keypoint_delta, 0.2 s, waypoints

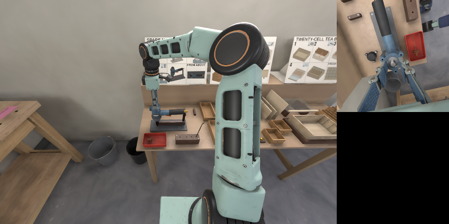R -73 442 525, 1 100 0, 2 0 -100, 32. Base. Camera 1472, 0 70 72, 100 0 0

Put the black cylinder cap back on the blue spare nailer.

R500496501 B500500500
